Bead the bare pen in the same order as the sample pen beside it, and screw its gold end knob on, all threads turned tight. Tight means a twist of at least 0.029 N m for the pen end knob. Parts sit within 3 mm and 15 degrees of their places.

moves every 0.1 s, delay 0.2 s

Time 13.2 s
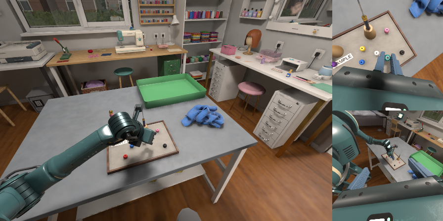C537 R571523289414538534519463591110e631567234 L481611355523583551591500459016e408594290

L480463525
L483464527
L487467527
L495476524
L501486519
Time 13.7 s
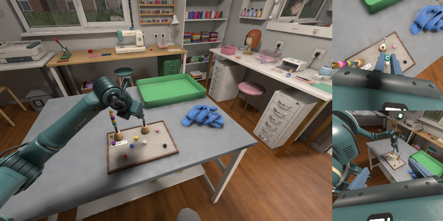C537 R571523289414538534519463591110e631567234 L471591368523583551591500459016e407583299

L503494511
hold
hold
hold
hold
L502501506
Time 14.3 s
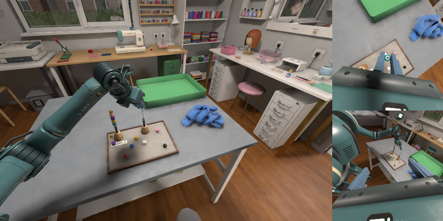C537 R571523289414538534519463591110e631567234 L471585375523583551591500459016e410578304

L505502511
L506502511
L504502508
L501502505501500500500
L501504502
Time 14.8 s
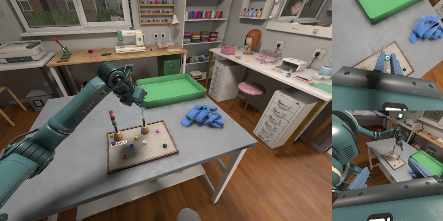C537 R571523289414538534519463591110e631567234 L473586378523583551591500459016e413578306

L500506500
L500507500
L500513500
L500521500
L500528499
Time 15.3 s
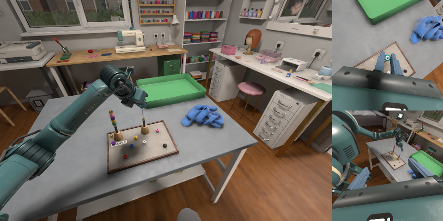C537 R571523289414538534519463591110e631567234 L473590379523583551591500459016e413579305

L500529500
L500526500
L500520500e501510493
L500511500
hold
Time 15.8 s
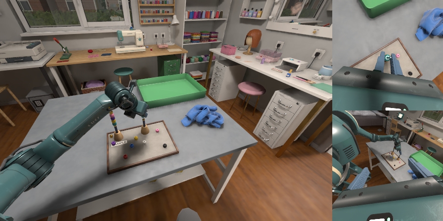C537 R571523289414538534519463591110e631567234 L473603379523583551591500459016e412584301

L500500500
hold
L500500499500500500510
hold
hold
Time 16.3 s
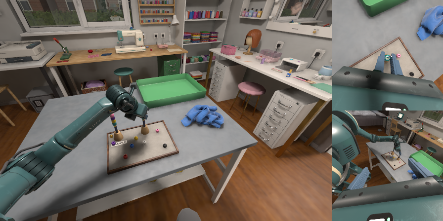C537 R571523289414538534519463591110e631567234 L473604379523583551591500459016e412585300

hold
L499500499
L496500493
L493502485
L488508478500499500500
L484516474500498499500
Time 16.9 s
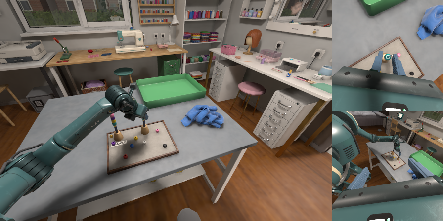C537 R571523289414538534519463591110e631567234 L472605377523583551591500459026e409586298

L484525478501496499500
L486531486501495499500
L492527492
L496519496
L499510499
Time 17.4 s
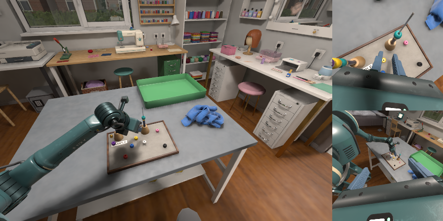C537 R571523289414538534519463591110e631567234 L465616367521582554593500464026e401590287

hold
L500500500
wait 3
L500506500
L500512501
L500515501
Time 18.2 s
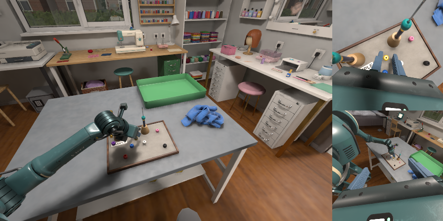C537 R571523289414538534519463591110e631567234 L464620366521582554593500464026e400591286

L499513501
L500508500
hold
hold
L499500500500500500487
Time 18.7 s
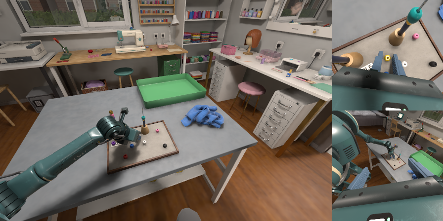C537 R571523289414538534519463591110e631567234 L464626366521582554593500464026e401593284

hold
L500499500
hold
hold
hold
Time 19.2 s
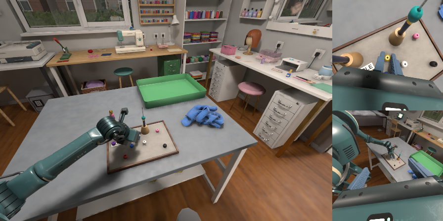C537 R571523289414538534519463591110e631567234 L464626366521582554593500464017e401593284

L500489500
L501477500
L502463502
L504454503
L507449504
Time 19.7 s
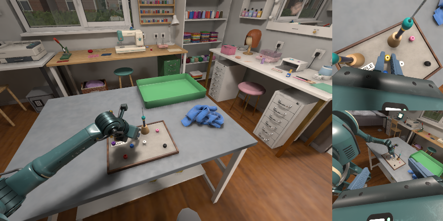C537 R571523289414538534519463591110e631567234 L464619366521582554593500464017e400591285

L509449505
L510451509
L511455512
L510467515
L508481515
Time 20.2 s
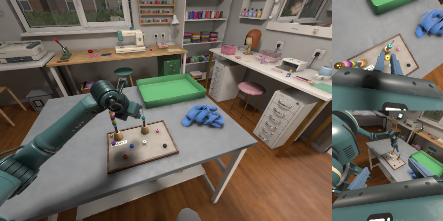C537 R571523289414538534519463591110e631567234 L469592370521582553593499464017e405584297

L504492510
hold
L500500500501500501500
hold
L500500500500500500500
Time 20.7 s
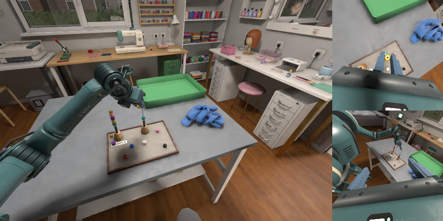C537 R571523289414538534519463591110e631567234 L471585375521582553593500464017e411579304

hold
L500500501
L503501506
L505502510
L505503511
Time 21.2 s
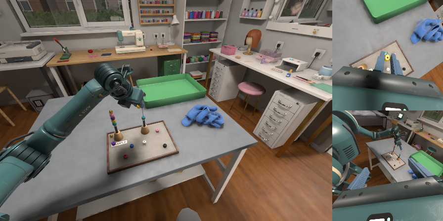C537 R571523289414538534519463591110e631567234 L471585375521582554593500464017e411579304

L504503508
L502503504
L501504501
L500506500
L500507500
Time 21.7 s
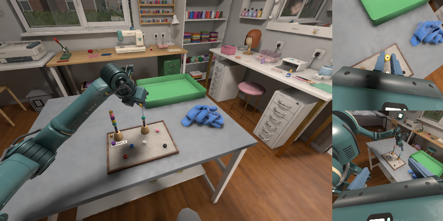C537 R571523289414538534519463591110e631567234 L473586379521582554593500464017e413578306

L500511500
L500516500
L499521500e500512492
L499523500
L500520500
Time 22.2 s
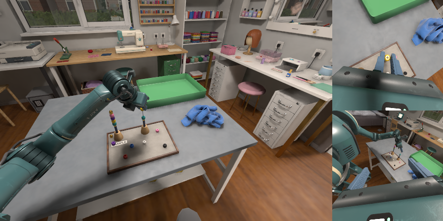C537 R571523289414538534519463591110e631567234 L473592379520582554593500464017e413580304

L500514500
L500508500
hold
hold
hold
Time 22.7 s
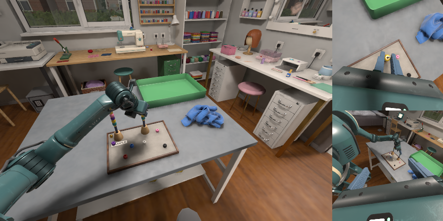C537 R571523289414538534519463591110e631567234 L473600379520582554593500464017e413585301

L500499500500500500510
hold
hold
hold
L498500494
L494499485
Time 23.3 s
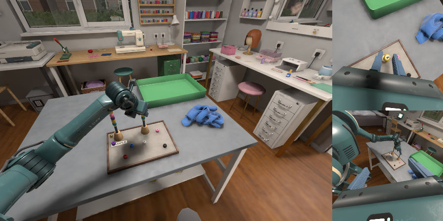C537 R571523289414538534519463591110e631567234 L473600379520582554593500464027e413585301

L487499474
L479501465
L471505463500501500500
L465511467499505500500
L461518474499507500500
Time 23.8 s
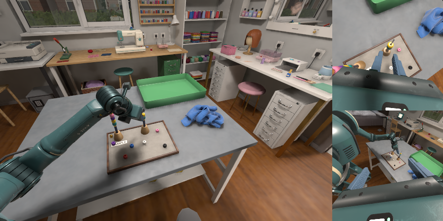C537 R571523289414538534519463591110e631567234 L466600367521582554593500464027e400586291

L458523482499508500500
L459526489499508501500
L461529494499508501500
L471528499499507500500
L487523506
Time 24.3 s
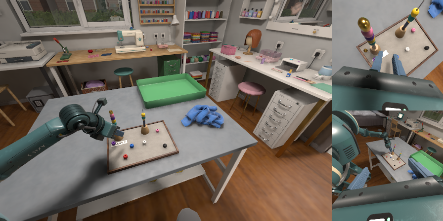C537 R571523289414538534519463591110e631567234 L445611356527582550588501452027e381577272

L498516508
hold
L501501501
hold
hold
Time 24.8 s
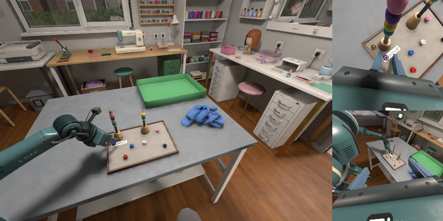C537 R571523289414538534519463591110e631567234 L440620358529583548585500448027e381578270

L500506501
L499511501
L499514501
L499512500
L500508500
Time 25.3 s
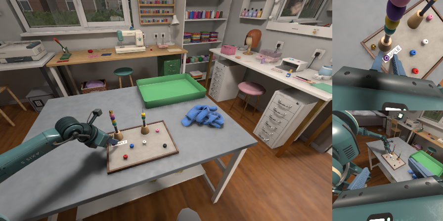C537 R571523289414538534519463591110e631567234 L440623359529583548585500448027e381579270

hold
hold
L500500500500500500487
hold
hold
hold
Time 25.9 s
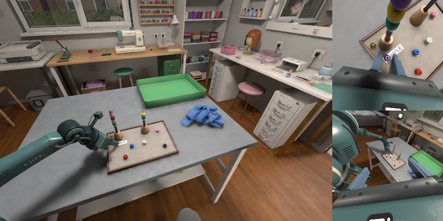C537 R571523289414538534519463591110e631567234 L440626359529583548585500448022e382580270

hold
L500500500500500500496
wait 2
L497492494
L495482489
L497470488
L504462492
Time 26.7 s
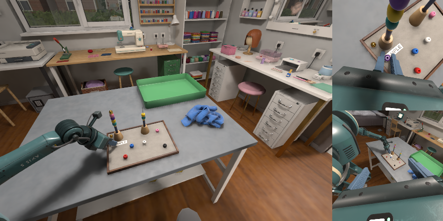C537 R571523289414538534519463591110e631567234 L439622356529583548585500448017e379577268

L517461502
L528465513
L534469519
L535470521
L535471521
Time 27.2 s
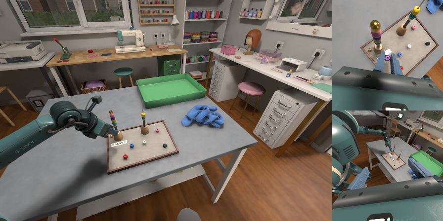C537 R571523289414538534519463591110e631567234 L449603359529583548585500448017e384578279

L535471520
L534472521
L532474523
L524481521
L515489516
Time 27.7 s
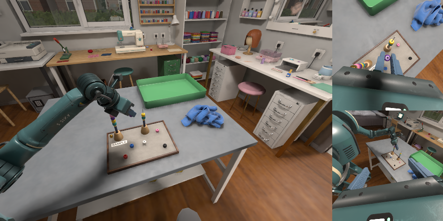C537 R571523289414538534519463591110e631567234 L466589369529583548585500448017e399579296

L507495509
hold
hold
L499500500500500501500
hold
hold
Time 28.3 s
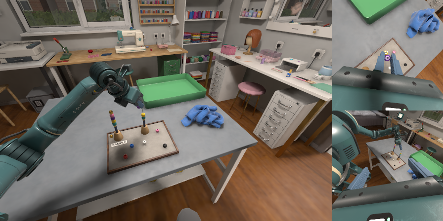C537 R571523289414538534519463591110e631567234 L471585375529583548585500448017e407576304

L503501506
L506502511
L507502512
L505503509
L503504505
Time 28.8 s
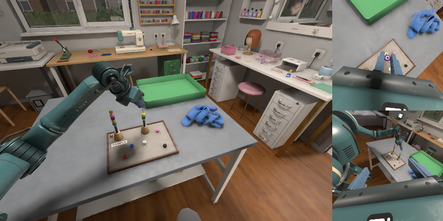C537 R571523289414538534519463591110e631567234 L472585377529583548586500448017e409576305

L501504501
L500505500
L499507500
L499513500
L500518499
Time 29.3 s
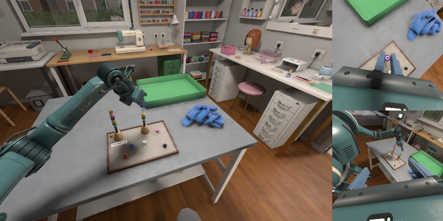C537 R571523289414538534519463591110e631567234 L474587380529583548585500448017e411576306

L500518499
L500516499
L499510500
hold
L500500500
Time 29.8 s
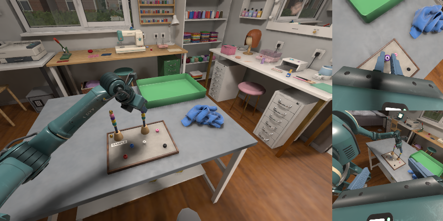C537 R571523289414538534519463591110e631567234 L474595379529583548585500448017e410580303

hold
hold
hold
L500500500500500500510
hold
hold
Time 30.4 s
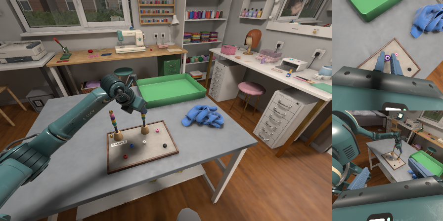C537 R571523289414538534519463591110e631567234 L474596379529583548586500448017e410580303

hold
L497498495
L492493486
L491493479500498499500e487504489
L494497474501494499500
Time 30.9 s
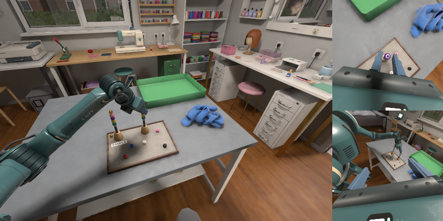C537 R571523289414538534519463591110e631567234 L472595377529583548586500448027e408580302

L503506478501490500500
L511514488501485500500
L520521496501483499500
L523525500501482499500
L525527502502482499500
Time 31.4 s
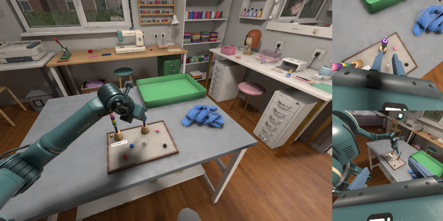C537 R571523289414538534519463591110e631567234 L474598368520582554593500464027e407584298

L524528502502482500500e529511506
L522527507501484500500e523501510
L518527516501488500500e518492514
L512524522501493499500e513488514
L505518522e506487512
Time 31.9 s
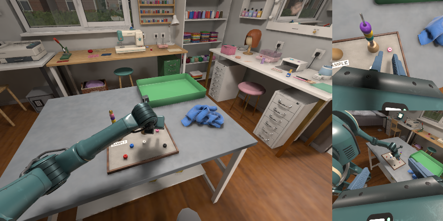C537 R571523289414538534519463591110e631567234 L487614372502580560600501497027e423589303

L501510516500499500500e502489509
L499504508
hold
hold
hold
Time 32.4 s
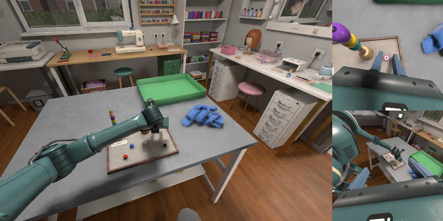C537 R571523289414538534519463591110e631567234 L488620379500580560600500500027e425585307

hold
L500506500
L500512500e498499500
L500514500e497497501
L499512501e497497501
hold
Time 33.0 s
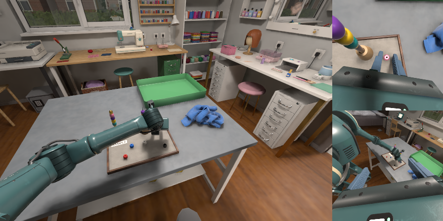C537 R571523289414538534519463591110e631567234 L488623379500580560600500500027e425585307

L500502500
hold
L500500500500500500487
hold
hold
hold
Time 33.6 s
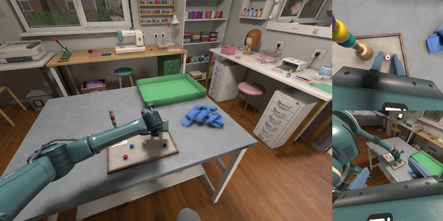C537 R571523289414538534519463591110e631567234 L488625379500580561600500500027e424584307

hold
hold
L500490492500500500497
L499478485
L494465481
L488456480
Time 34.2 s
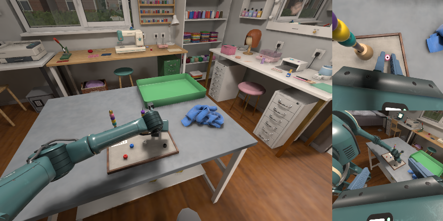C537 R571523289414538534519463591110e631567234 L488624378500580560600500500016e424584307

L481451486
L476450494
L474451500
L475453504
L483464510
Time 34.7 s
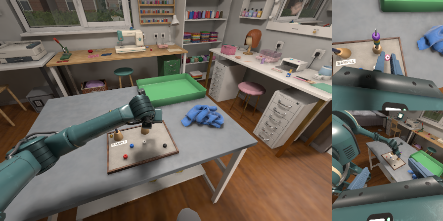C537 R571523289414538534519463591110e631567234 L479598370500579561600500500016e412574308

L491478515
L497490512
hold
hold
hold
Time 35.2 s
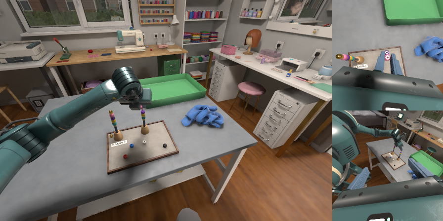C537 R571523289414538534519463591110e631567234 L473585374500580560600500500016e411569310

hold
hold
L500501507
L500502512
L501502512
L500503509
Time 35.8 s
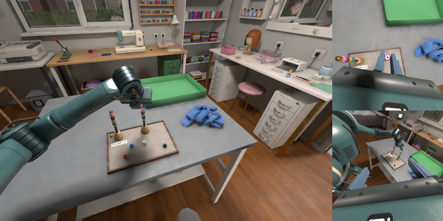C537 R571523289414538534519463591110e631567234 L473585376500580560600500500016e411569310

L500503505
L500504502
L501505500
L500506500
L500508500
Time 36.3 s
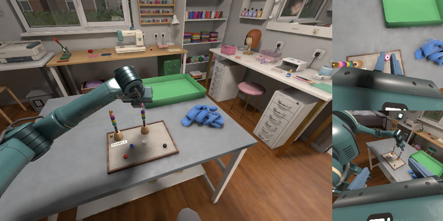C537 R571523289414538534519463591110e631567234 L473587380500580560600500500016e413569310

L500510500
L500510500
L500508500
hold
hold
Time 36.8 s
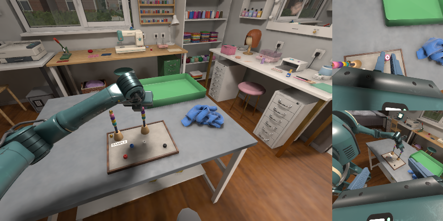C537 R571523289414538534519463591110e631567234 L473591380500580560600500500016e412571310

L500500500
hold
L500500500500500500511
hold
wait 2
L500500499500501500500
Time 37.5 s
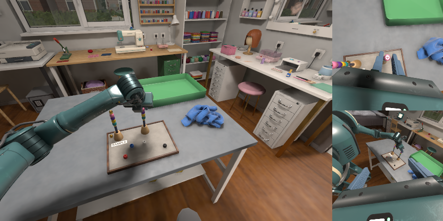C537 R571523289414538534519463591110e631567234 L473592380500580560600500500027e412571309

L499496497500505500500
L498490494500509500500
L497484491499514499500
L495481488499518499496
L490479489500519499500
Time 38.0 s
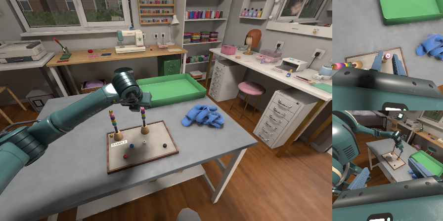C537 R571523289414538534519463591110e631567234 L473589378506580560600500491027e410570308

L484479490500519499500
L475479494499520500500
L467481497499520500500
L462491497500519500500
L460503496500519500500
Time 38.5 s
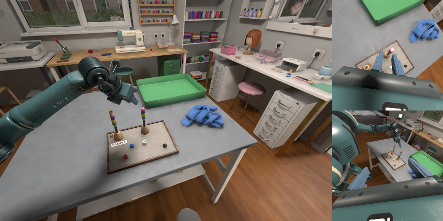C537 R571523289414538534519463591110e631567234 L464578373527580553590499456023e397564302

L459510496500520500500
L460512495500520499500
L460514494500520499500
L461516494501520500500
L469522496501520499500
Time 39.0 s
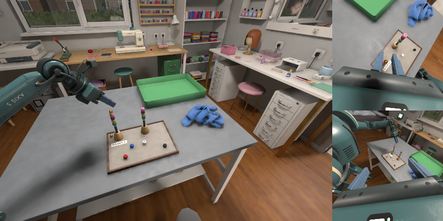C537 R571523289414538534519463591110e631567234 L442580371545580540568497427023e383560288

L480531497501519498500
L494543497502519497500
L504551498503519496500
L509555499503519495500
L509553499503518495500
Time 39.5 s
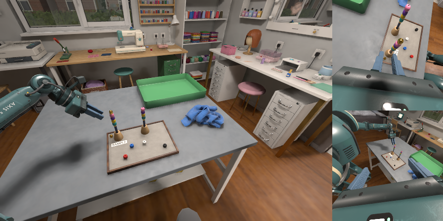C537 R571523289414538534519463591110e631567234 L431597369560577523538498408023e380563283

L507543498502514496500
L505530499502510497500
L503515499501506499500
hold
hold
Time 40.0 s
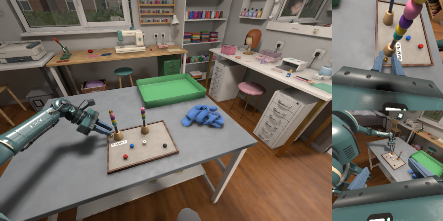C537 R571523289414538534519463591110e631567234 L435619368570571508512500401023e390575289

hold
hold
L499506501
L499512501
L499514501
L500512501
